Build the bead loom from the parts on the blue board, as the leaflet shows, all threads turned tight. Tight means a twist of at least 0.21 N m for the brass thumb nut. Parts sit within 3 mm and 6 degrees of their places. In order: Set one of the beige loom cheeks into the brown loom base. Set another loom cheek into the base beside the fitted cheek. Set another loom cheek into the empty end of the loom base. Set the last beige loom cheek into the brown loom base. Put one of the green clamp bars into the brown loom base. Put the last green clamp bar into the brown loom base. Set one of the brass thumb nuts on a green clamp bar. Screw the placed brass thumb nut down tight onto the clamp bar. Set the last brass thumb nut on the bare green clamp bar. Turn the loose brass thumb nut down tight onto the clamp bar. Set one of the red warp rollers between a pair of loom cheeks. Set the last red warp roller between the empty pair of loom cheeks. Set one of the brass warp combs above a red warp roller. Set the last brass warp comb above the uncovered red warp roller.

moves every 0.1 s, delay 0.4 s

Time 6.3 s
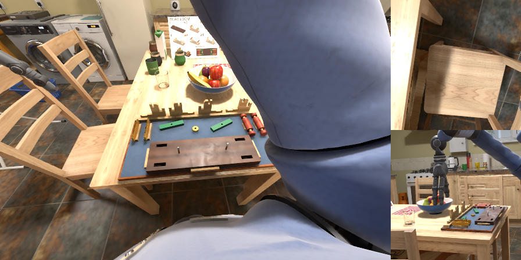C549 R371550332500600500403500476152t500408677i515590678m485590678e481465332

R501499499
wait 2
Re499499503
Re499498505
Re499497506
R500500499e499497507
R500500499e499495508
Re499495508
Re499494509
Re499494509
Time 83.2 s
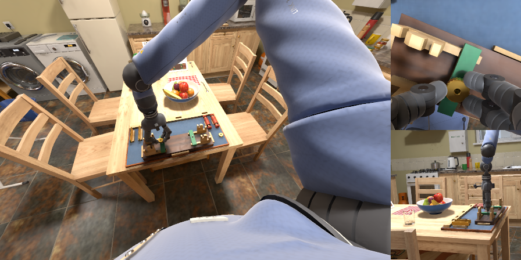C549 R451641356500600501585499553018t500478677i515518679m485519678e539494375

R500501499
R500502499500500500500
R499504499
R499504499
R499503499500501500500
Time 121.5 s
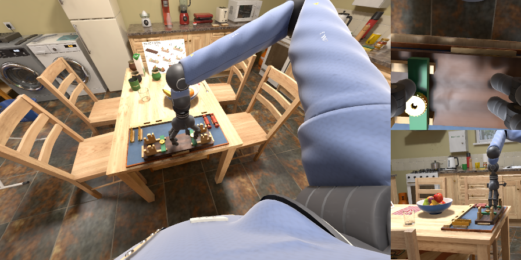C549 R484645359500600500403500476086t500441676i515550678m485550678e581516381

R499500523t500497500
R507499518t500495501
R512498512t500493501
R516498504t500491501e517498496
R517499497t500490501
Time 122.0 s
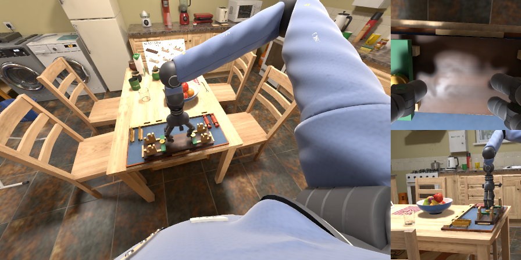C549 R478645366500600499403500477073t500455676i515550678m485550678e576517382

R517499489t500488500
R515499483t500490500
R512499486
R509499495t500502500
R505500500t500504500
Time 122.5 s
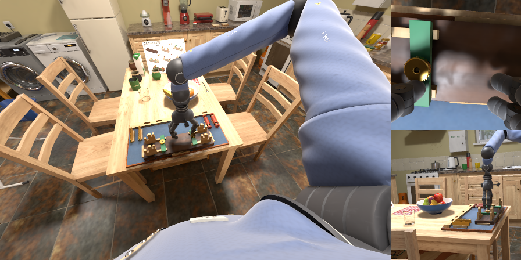C549 R484645370499600500403499475078t500449677i515550678m485550678e582516380

Rt500505500
R500499499t500504500
Rt500503500
hold
hold
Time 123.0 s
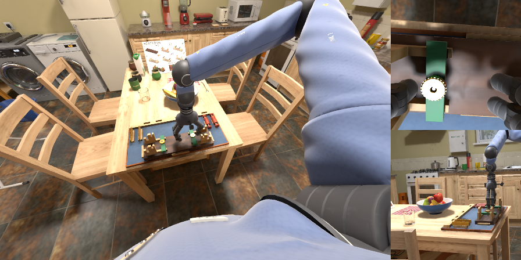C549 R489645367499600500403499475083t500444677i515550678m485550678e587517380

R496499498
R493499495
R493499488
R494499481501499500500
R490499480t500506500e486498502
R485498487500500500500t500507500
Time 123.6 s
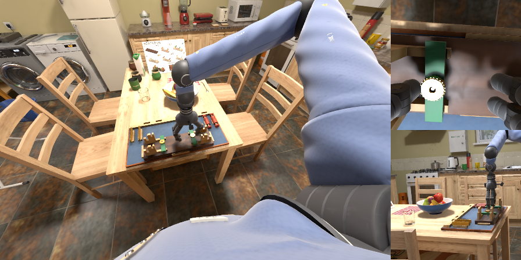C549 R488645366500600500403500476081t500447677i515550678m485550678e587517380

R481498498t500508500
R480499506t500509499
R483499505
R488499503t500505500
R492499503
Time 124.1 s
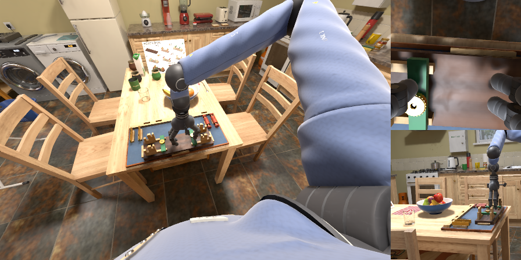C549 R483645359500600500403500475083t500444677i515550678m485550678e580516381

hold
Rt500499500
Rt500496500
hold
hold
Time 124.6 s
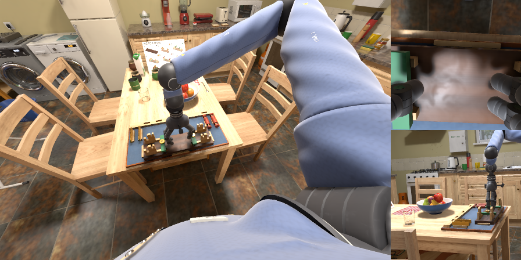C549 R478645361500600500403500476076t500452676i515550678m485550678e574517382

R499492499
R501486500t500504500i500496500m500496500
R511488504500498500500t500512500i500488500m500488500
R523495509500495500500t500512500i500488500m500488500e530497494
R529498512499492501500t500512500i500488500m500488500
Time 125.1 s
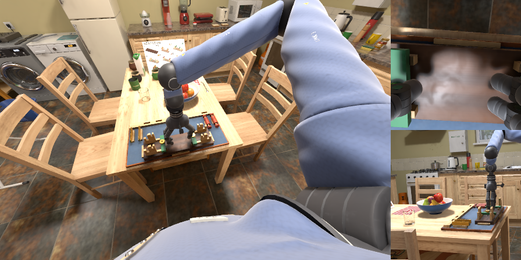C549 R478645361500600500403500475079t500449676i515550678m485550678e574516382

R529498512499489502500t500512500i500488500m500488500
R525498510499486503500t500512500i500488500m500488500
R520498508499485503500t500503500i500498500m500498500
R513502506499485502500t500510497i500492498m500493498
R507507503499486502500t500502500i500499500m500499500e514507497
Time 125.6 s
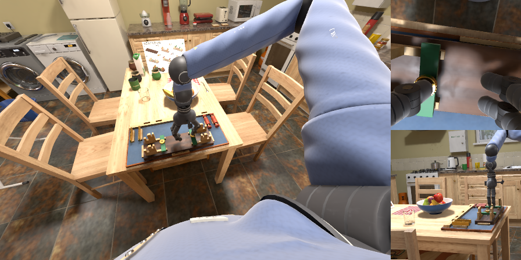C549 R488641365499600499406498466052t500463677i515537678m485537678e585514379

R502509501499491501500t500509498i500493499m500493499e507507500
R500508499t500498501i500499501m500500501e502506501
R500505498t500503500i500497500m500498500
Rt500509498i500493499m500494499
R499499499t500517494i500487496m500487496
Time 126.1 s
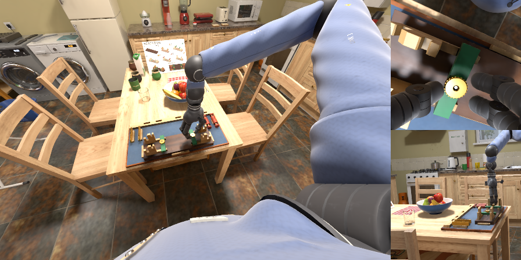C549 R496643369494600496418493443030t500474676i515527677m485527677e600517376

Rt500520492i500484495m500484495
Rt500519492
R499498499500502500500t500521491i500487495m500485495
R499498498500514500500i500488496
R499498498500527500500
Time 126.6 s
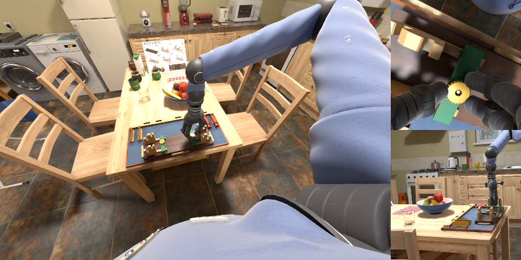C549 R496645369494600496419493442018t500480675i515519676m485521676e600518376

R499498498501533500500e505504499
R498499498501533500500
R498499498500529500500
R498499499500525500500
R498499500500517500500
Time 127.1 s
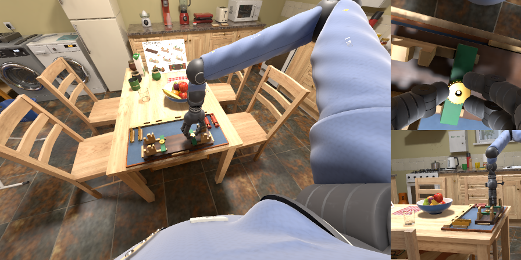C549 R496645368493600497407493465016t500481675i515517676m485521677e601519376

R498499500500511500500t500515494i500492497m500487496
Rt500505498i500497499m500496499
Rt500499500i500501500m500501500
Rt500498500i500502500m500502500
Ri500502500
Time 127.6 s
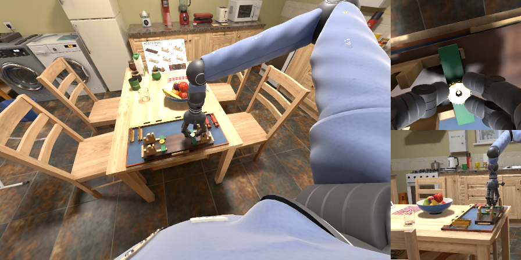C549 R496645368493600500400493506016t500481675i515517676m485521677e602521376

Ri500501500
R499499499500498500500m500499500
R499499499500482500500e501497499
R499499500500465500500
R499498501500460500500t500501499
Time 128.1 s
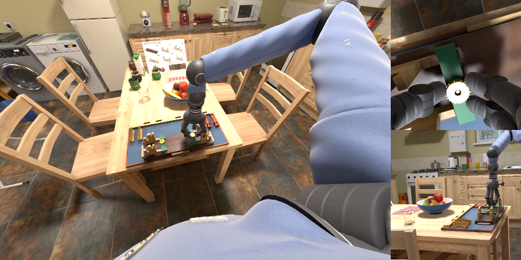C549 R496645368493600501401493509022t500478675i515520676m485524677e602521376

R499499501500463500500t500502499e499497500
R499499500500473500500
R499499499501483500500t500497502i500503502m500499501
R499499499501491500500t500496502m500497501
Rm500496500
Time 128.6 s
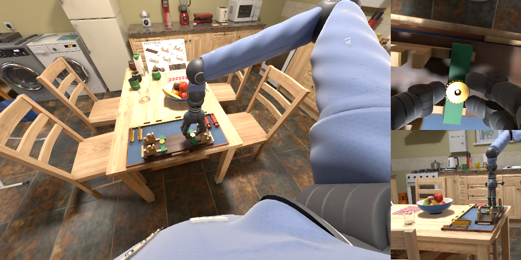C549 R496645369493600497408493462022t500477675i515520676m485523677e601520376

Ri500501500m500495500
Rt500501500i500499500m500499500
Rt500509497i500493498m500494498
Rt500518493i500486495m500488495
Rt500519492i500485494m500485494
R500498499500502500500t500513495i500490496m500488495
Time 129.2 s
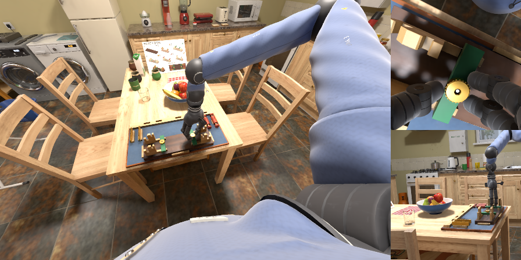C549 R496646369494600496419493442025t500474677i515523678m485520678e600519376

R500498498500513500500t500514496i500490497m500487496
R500498498500525500500t500514495e505504499
R500498498500532500500t500516493i500488496m500485494
R500498498500533500500t500518492i500487495m500482493
R500499497500529500500t500521491i500486494m500481492e504504499
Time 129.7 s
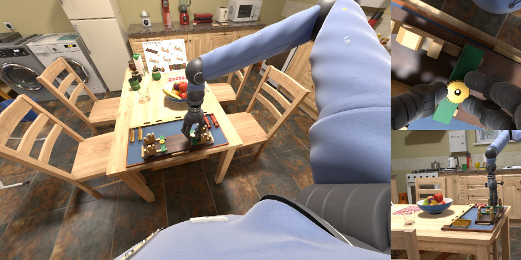C549 R496646369494600496418493443017t500479675i515519677m485519677e600519376

R499498499500525500500i500487495
R499498500500518500500i500489496m500479491
R499499500500511500500t500516493i500492497m500482493
Rt500506498i500497499m500493498
Rt500499500i500501500m500501500
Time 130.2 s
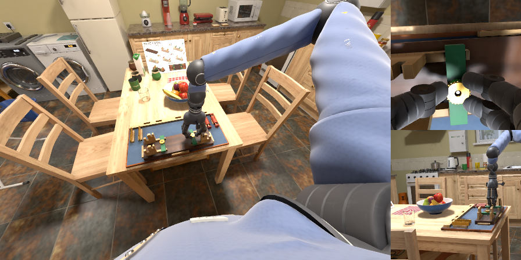C549 R496646368493600500401493491015t500480675i515516676m485520678e602521376

Rt500498500i500503500m500501500
Rt500497500i500504500m500502500
hold
hold
Rt500501500i500501500
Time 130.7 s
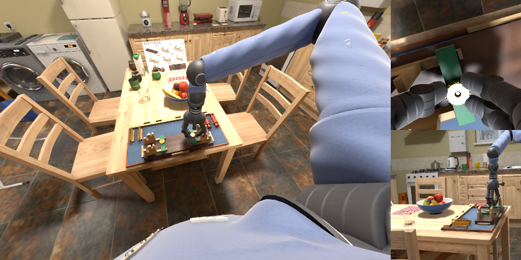C549 R496645368493600500401493509018t500478675i515515676m485522678e602521376

R500498499500498500500
R499498500500483500500
R499498500500466500500i500499500e500496499
R499499500500460500500
R499499501501462500500i500498500
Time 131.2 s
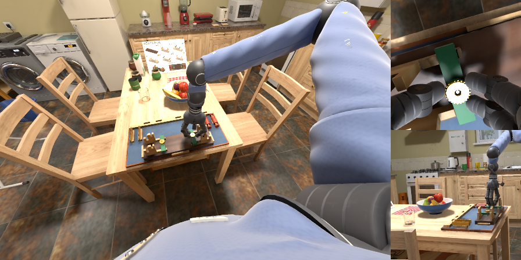C549 R496645368493600500401493509023t500476675i515520676m485524678e602521376

R499499500501472500500
R499499499500482500500t500498501i500504502m500497500e498497500
R500499499500491500500m500494500
Rt500498501
Rm500494499
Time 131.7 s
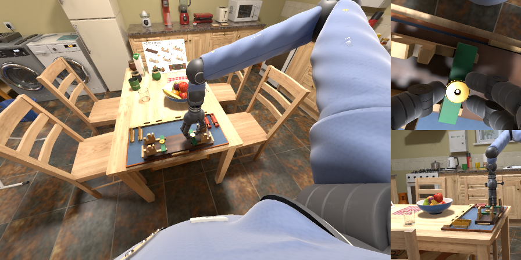C549 R496645369493600497412493452023t500477676i515520677m485524678e601519376

Rt500507498i500494498m500494497
Rt500516494i500487496m500488495
Rt500523490i500481493m500482492
Rt500519492i500486495
R499498499t500514495i500490497m500485495
R499498499500509499500i500491497
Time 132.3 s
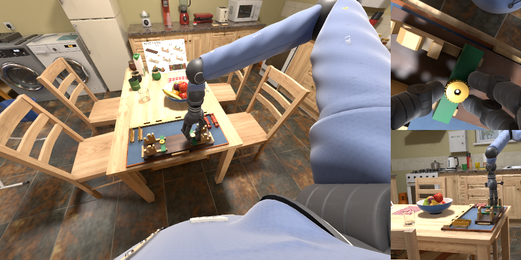C549 R496646369494600496419493442023t500476676i515523678m485519679e600518376

R499498498500522499500m500486495
R500498498500529500500t500515494i500490496m500484494
R500499499500530500500t500518493i500489496m500482493e507505499
R500499499500525500500t500520492i500488496m500480492
R499499498501519500500t500521491i500486495m500480492
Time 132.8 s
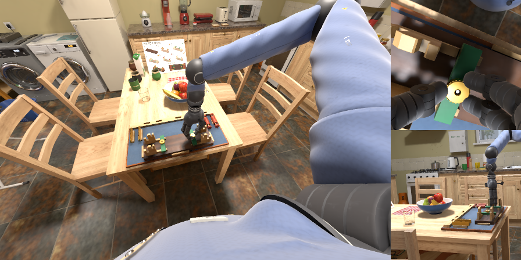C549 R496646369494600497413493451017t500479675i515518677m485519678e600519376

R499499499501511500500i500487495
Ri500489496
R499499500500501500500
hold
R499499500500501500500
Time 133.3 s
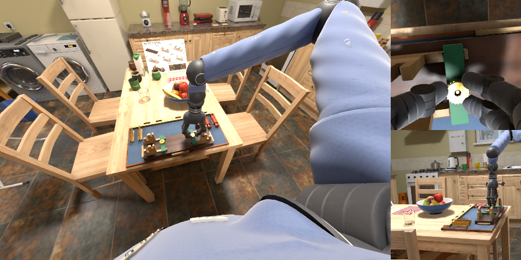C549 R496645368493600500401493492015t500480675i515515676m485519678e602521376

R499499500500507500500
R499499500500515500500
R500499500500513500500
Ri500491497m500478491
hold
R499499501501501499500
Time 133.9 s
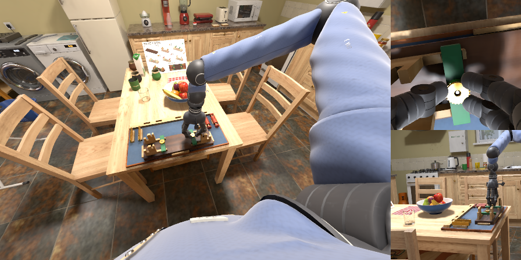C549 R496645368493600500400493498015t500480675i515515676m485519678e602521376

Re499497500
hold
R500499501500501500500
Rt500518493i500493498m500480492
Rt500507497i500497499m500491497
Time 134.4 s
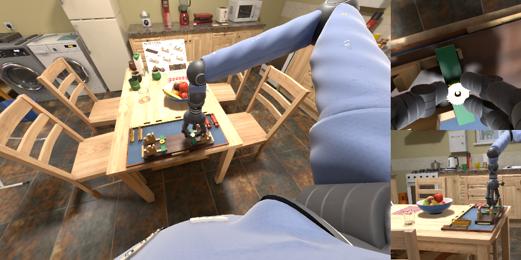C549 R496645368493600500401493509015t500480675i515514676m485520679e602522376

Rt500499500i500501500m500501500
Rt500498500i500502500m500502500
Rt500497500i500503500m500502500
Rt500497500i500503500m500502500
Ri500503500m500502500
Rt500501500i500503500
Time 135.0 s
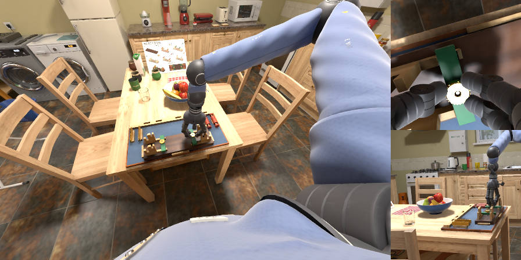C549 R496645368493600500401493509018t500478676i515515676m485522679e602521376

R499498501t500500499i500504501m500503500
R499488500t500498500i500508501m500503499
R500476501t500496501i500509501
R506466510500496499500i500506501
R514464523500493497500i500501501e515477488
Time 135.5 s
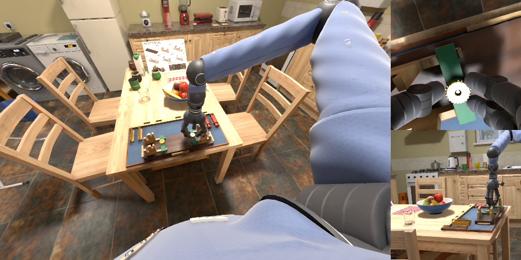C549 R496645368493600500401493510024t500476676i515520676m485525679e602521376

R521472536500490496500e515481488
R525484545500488495500i500499500e514488491
R527495548500488495500
R527502548501488495500
R525515543502488495500t500499500
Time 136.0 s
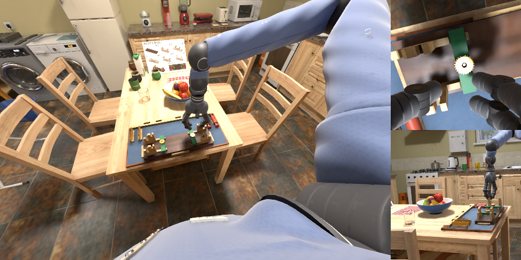C549 R500631376495600500400495503033t500472676i515528678m485527678e606513372

R522527537502490496500e497512505
R515532524502493497500
R507531511502496498500
R502520502
R500507499
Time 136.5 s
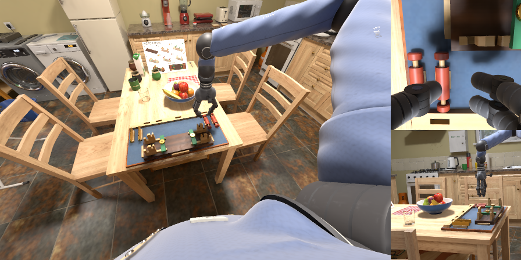C549 R515634400503600500402503481033t500472676i515527678m485527678e610511370

hold
hold
R500506501
R500513503
R500519503
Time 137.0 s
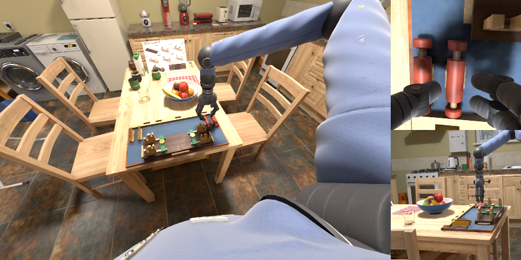C549 R518644405505600501403505476033t500471676i515527678m485527678e608517372

R500522501e496513505
R499519499
R499513498
R500506498
R500501499
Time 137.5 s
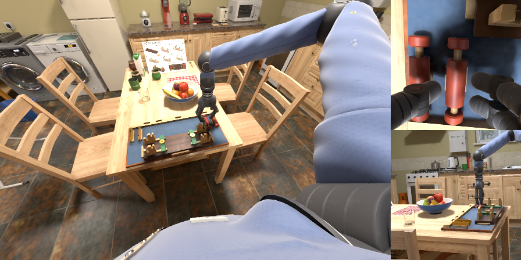C549 R519651407505600501403505476033t500471676i515527678m485527678e608520373

R499499499
Rt500504500i500496500m500496500
R499499499i500495500m500495500
Rt500504500i500495500
Rt500499500i500495500m500495500
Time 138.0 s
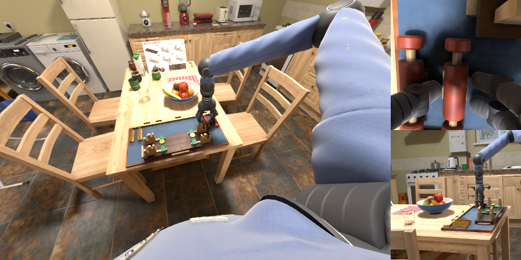C549 R519657406505600502403505476033t500471676i515527678m485527678e607524374

Rt500499500i500495500m500495500
Ri500500499m500495500
Rt500504499i500499499m500500499
Rt500509497i500496498m500497498
Rt500513496i500492498m500494498
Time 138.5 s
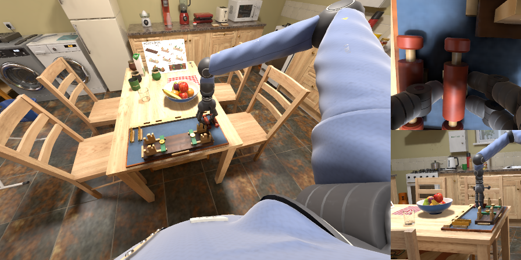C549 R518657407505600502403505476026t500473677i515521678m485522678e607524375

Ri500491497m500492497
hold
hold
R499491499
R499481499
R499470498
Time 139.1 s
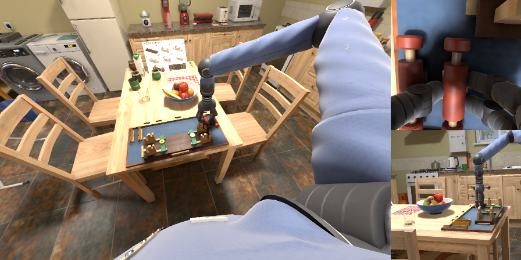C549 R518657406505600502403505476023t500475676i515521678m485521678e607524375

R499463495e504480493
R498455487e504476491
R497451478e507475489
R495460463e507477489
R494474451e500471489
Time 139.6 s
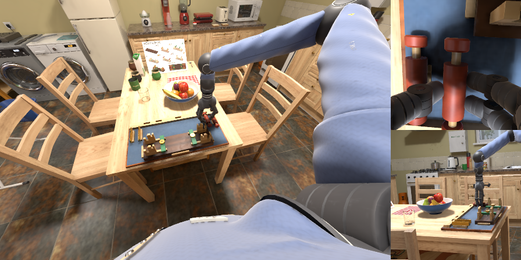C549 R518650406505600502403505476023t500475676i515520677m485521677e608520373

R494488446e497477492
R493496447e497489497
R495502457
R496504470
R498504484
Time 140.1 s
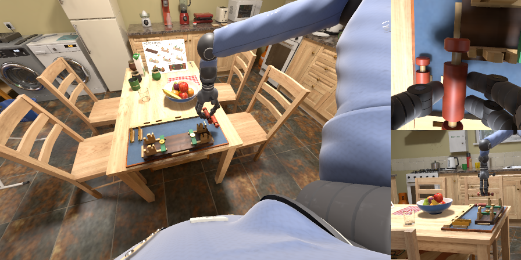C549 R516630391505600503403505476023t500475676i515520677m485521677e610505367

R499501494499501500500
hold
hold
R499501500499499499500
R498503501498499499500
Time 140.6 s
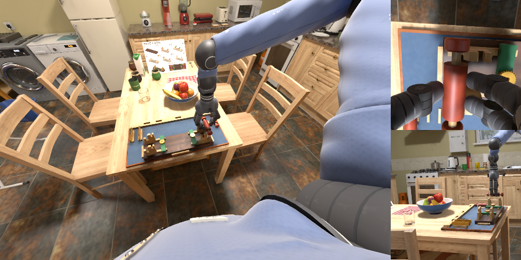C549 R514631373505600502403505476023t500475676i515520677m485521677e609503367

R498505501
R499506500
R499509498
R498512498
R498514498e498509504
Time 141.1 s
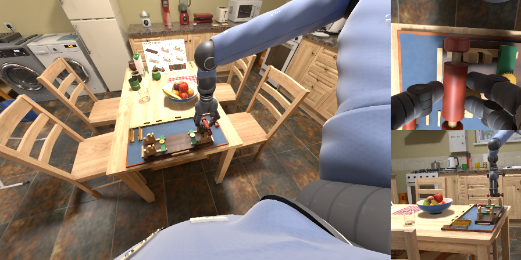C549 R514632373506600500403505476023t500475676i515520677m485521677e608503368

R499514499e499510504
R499512499e500508503
R499510498e500509503
R499511498e500509503
R499513499
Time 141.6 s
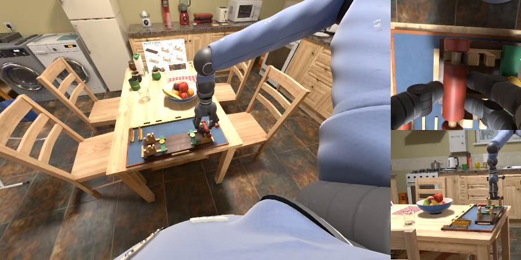C549 R514638373506600500403506476023t500475676i515520677m485521677e606507370

R499509499
hold
hold
Rt500508498i500493498m500495499
Rt500503499i500498499m500498499
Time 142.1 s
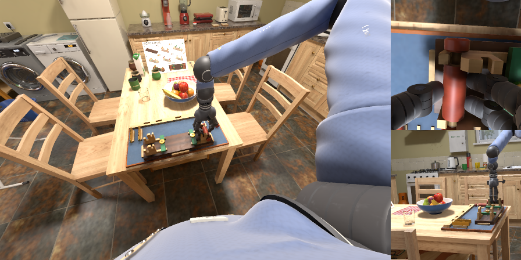C549 R513645373506600500403506476023t500475676i515520677m485521677e605511372

Rt500499500i500501500m500501500
Rt500498500i500502500m500502500
Rt500498500i500503500m500503500
hold
R499496499t500499500
R499485499
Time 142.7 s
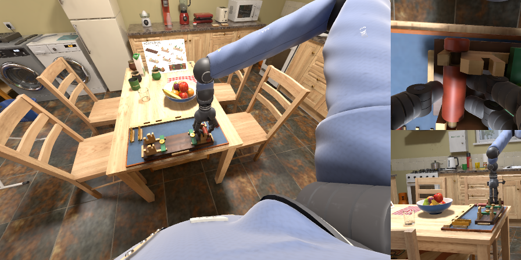C549 R513645373506600500403505476024t500474676i515521677m485521677e605511372

R500472499t500499500i500503500m500503500
R500458499i500504500
R501452503t500499500i500503501m500503501e512474485
R509466520500500501500i500502501e518484485
R518485539e523499489
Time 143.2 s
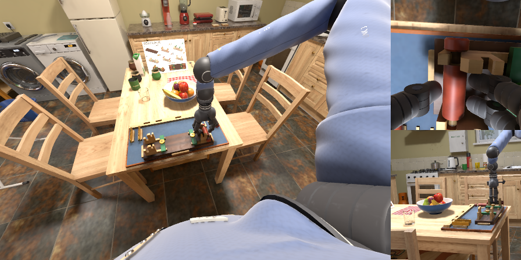C549 R513643373506600500403505476030t500472676i515524677m485524677e605510371

R524498549499500502500m500501500e525509491
R524500551500500502500
R524503549501500502500
R522509545501500501500
R517523535501500501500e505517504
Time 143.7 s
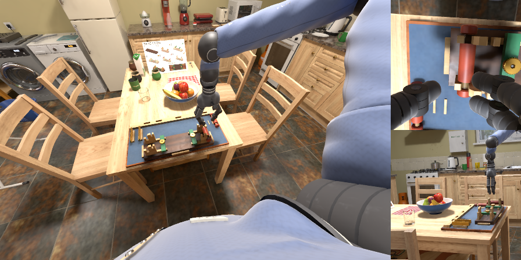C549 R518626382504600500403504476034t500471676i515528678m485528678e613502365

R511535524e501519507
R505537512
R501530502
R499517498
hold
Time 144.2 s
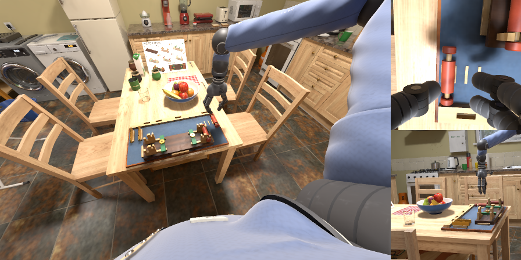C549 R530632406500600499403500476035t500471676i515528678m485528678e621508363

hold
hold
R499506500501500501500
R500513501
R500519500
